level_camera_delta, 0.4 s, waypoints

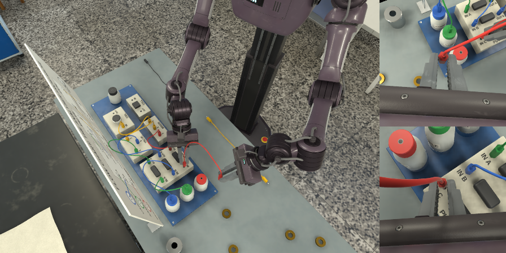R -12 948 434, 6 83 -55, -99 0 -12, 12. L 114 813 319, -63 78 -7, -11 0 99, 12. Base. Camera 1046, 1 85 52, 100 -1 0

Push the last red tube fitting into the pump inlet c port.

R499501500500500500488 L499500501500500500488 B500500500
